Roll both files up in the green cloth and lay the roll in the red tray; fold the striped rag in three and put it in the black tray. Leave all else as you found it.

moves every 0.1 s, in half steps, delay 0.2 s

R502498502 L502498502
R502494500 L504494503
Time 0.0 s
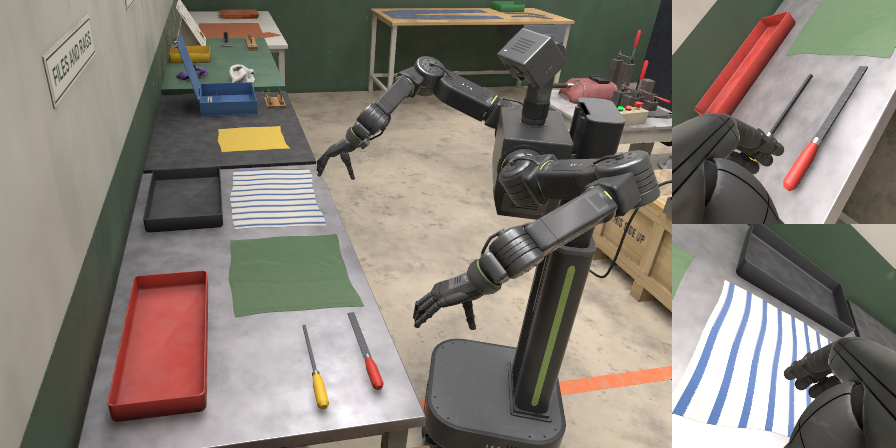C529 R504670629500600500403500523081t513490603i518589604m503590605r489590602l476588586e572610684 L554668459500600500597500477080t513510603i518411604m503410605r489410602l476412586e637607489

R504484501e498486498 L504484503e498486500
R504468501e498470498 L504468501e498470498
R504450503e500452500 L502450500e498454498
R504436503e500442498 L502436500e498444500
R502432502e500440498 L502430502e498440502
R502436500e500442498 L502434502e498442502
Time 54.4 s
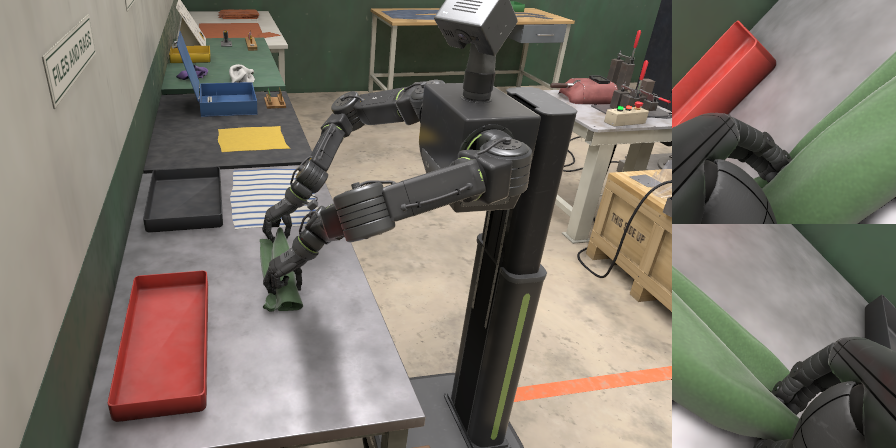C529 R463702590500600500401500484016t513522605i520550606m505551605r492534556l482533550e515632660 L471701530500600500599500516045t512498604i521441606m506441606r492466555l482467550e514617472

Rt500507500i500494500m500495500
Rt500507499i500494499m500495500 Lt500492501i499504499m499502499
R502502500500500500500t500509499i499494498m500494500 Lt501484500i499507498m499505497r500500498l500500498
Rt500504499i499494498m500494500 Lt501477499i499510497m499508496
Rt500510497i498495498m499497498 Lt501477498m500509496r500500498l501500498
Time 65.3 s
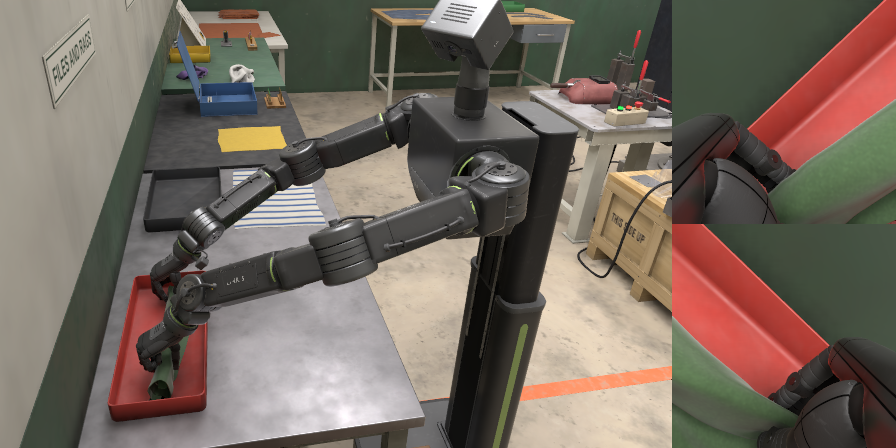C529 R406700517500600500402500482002t512528606i521541605m507544606r491536547l482535542e483635570 L416697457500600500598500518020t513490606i522458606m507458607r492465551l482466546e505619442

L504498503
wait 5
Rt502521492i496493497m497493496r500500501l500500501 L504502501t500481497i498504498m498504497r500500501l500500501
Rt501508496i500504500m498503498r500499503 L504504501t499492499i500490502m499489500r500500502
Rt501493499i501517502m500515500r500498507l501499504 L504506503t499503499i500475501m501473499l500501503
Rt501487500i501518501m500519500r500499505l501498504 L504506503t499508499i499470500m499471499r500500502
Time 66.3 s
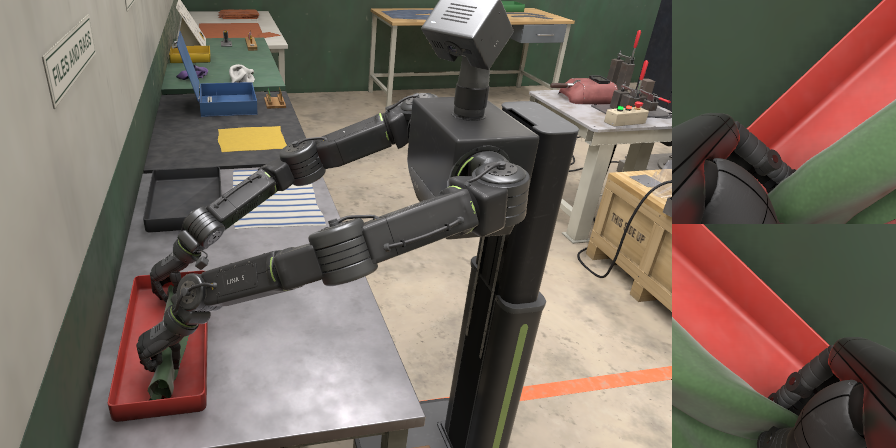C529 R406700517500600500402500482002t512528606i521541605m507544606r491536547l482535543e483635570 L416697458500600500598500518020t513490606i522457606m507457607r492465551l482466546e505619442

Rt500485500i500518499m499516500l500499503 Lt499511499i498477497m499479498r500500502
R504494501t500491500i498509499m499507500r500500502 L504498501t500506500i498488498r500500502l501500501
R506484501t500497500l500500501 L506484501r499500503
R506470503r500500502l500500501 L506468501r499501503
R508450503l500500501 L508446503
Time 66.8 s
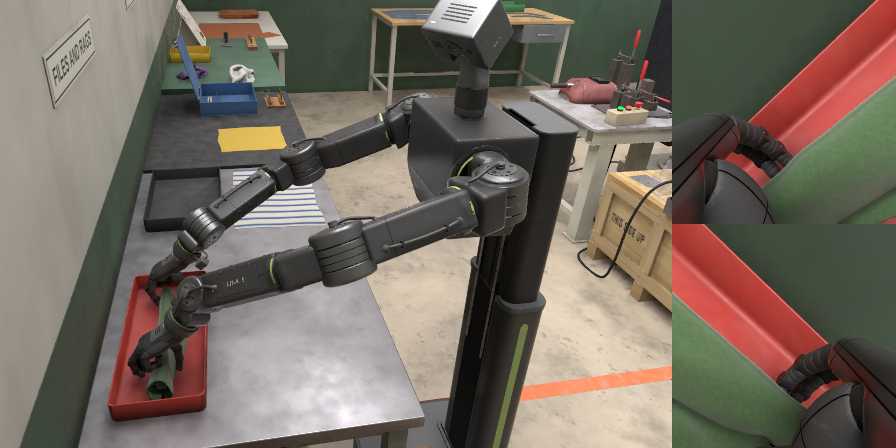C529 R406700517500600500402500482036t513515605i521563606m505564605r491534554l482534547e483635571 L416698458500600500598500518059t512497605i520425606m506425605r492465554l482467549e505620442

R512434502r500500501l500500501e488468526 L512428502r500501500
R524424504500502500500l501500501e486462538 L520418503500502500500
R538424502498506500500 L528418504500506500500e516440464
R559438497496514501500l501500501 L530434505500516498500
R575454489494524501500 L528456502500526498500
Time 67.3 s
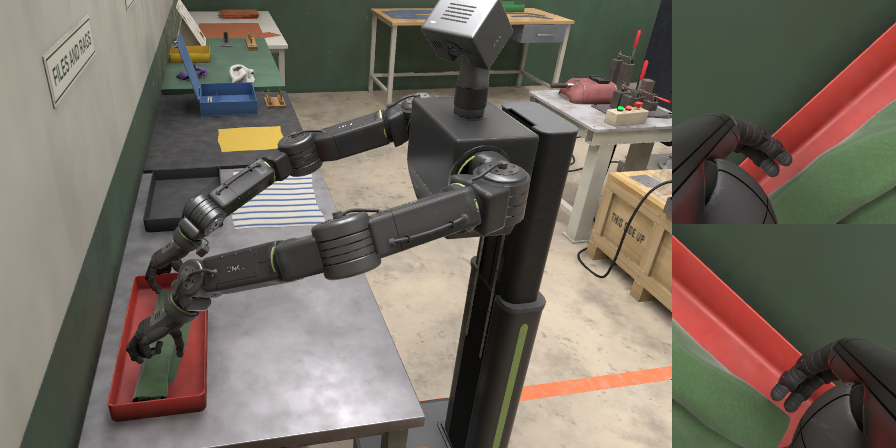C529 R408689517500600500401500483036t513515605i520564606m505564605r491534555l482533549e480629578 L418686458499600500598501517060t513497605i520425606m506425605r491467556l482467550e507610436

R588476481490534500500 L522480499500534498500
R595488474488542500500l500499501e501504506 L515494496502540500500
R598496471488546500500e497492493 L511502496502544500500
R600498469488546500500e493480481 L509506495500546500500
R602500469488546500500e487452468 L511506496500546500500
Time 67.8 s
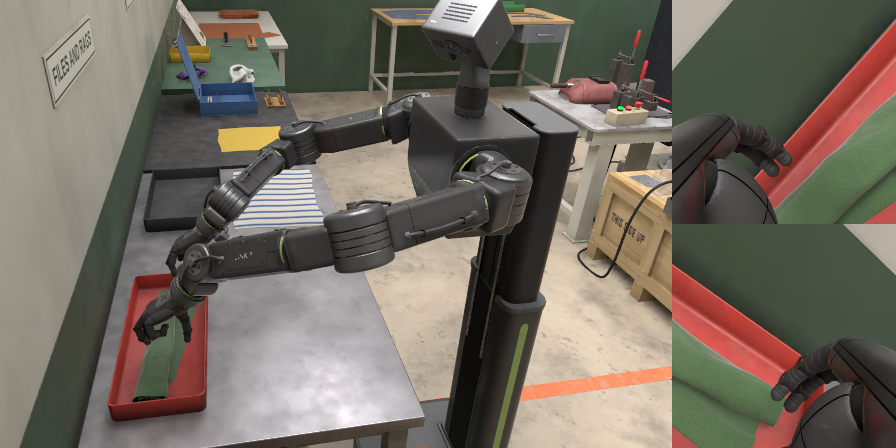C529 R424682513498600494400498504036t513515605i520564606m505564605r491534556l482533550e480628584 L422679458500600500600500496060t513497605i520425606m506425605r491467556l482467550e511607430

R602500469488546500500e482414445 L511506496500546500500
R600500471488546500500e485394429 L509506495502546500500
R593500476490544500500e493392418 L509506497502544500500
R565500488494532501500e500424435 L507504497502532502500e502528502
R535500495e502458460 L506500501500518502500e500516502
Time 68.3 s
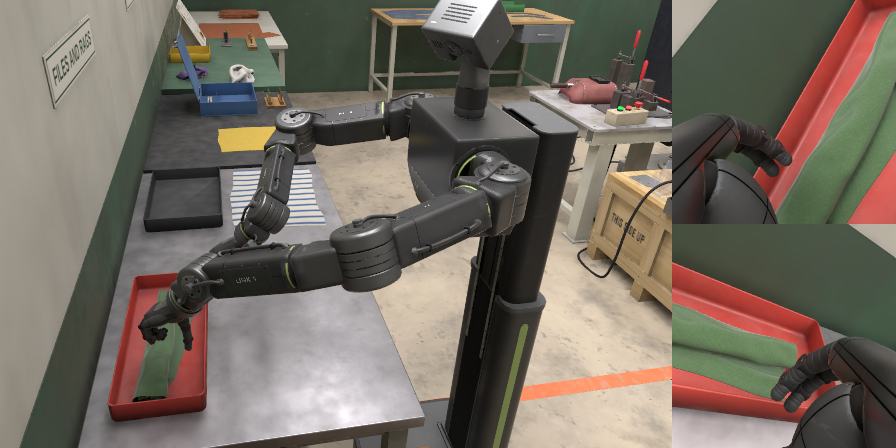C529 R444682506493599485407499536036t513515605i520564606m505564605r491534556l482532550e478612574 L424681457501600500593499464060t513497605i520425606m506425605r491467556l482467550e513613427

R514500502500508498500 L504498503
hold
hold
hold
B500499498
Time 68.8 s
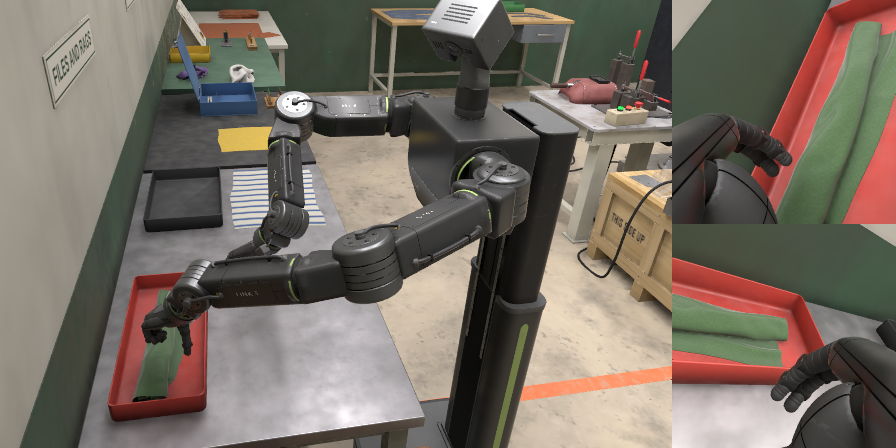C529 R450682505492598485411500546036t513515605i520564606m505564605r491534556l482532550e478606569 L424682456500600500589500454060t513497605i520425606m506425605r491467556l482467550e513615427

B502496491
B504492481
B505488471
B507483462
B509479453
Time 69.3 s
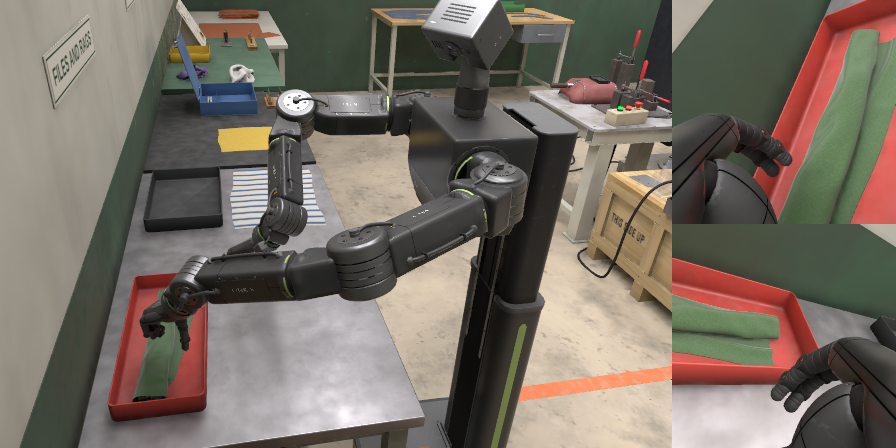C529 R448682512491599485413500549036t513515605i520564606m505564605r491534556l482532550e478606578 L420681464500600501587500451060t513497605i520425606m506425605r491467556l482467550e506615434

B510476445
B510473437
B511470431
B513468427
B513467423
